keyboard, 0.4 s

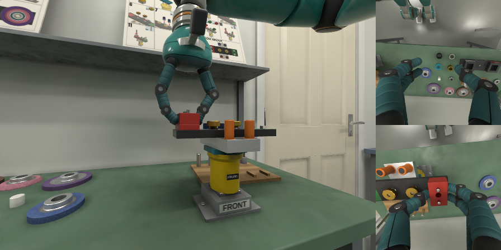R -3 -17 231, -3 100 3, -97 -2 -23, 28, tips 0 -23 145, 12 22 147, -12 23 146. L -268 -75 55, 1 100 1, -96 1 -27, 64, tips 0 41 145, 12 -40 147, -12 -40 147. Base. Head -18 0. Camera 158, 0 0 100, 100 0 0

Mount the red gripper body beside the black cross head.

R> r3 x15 thumb 0 -9 4 index 0 9 3 middle 0 7 3
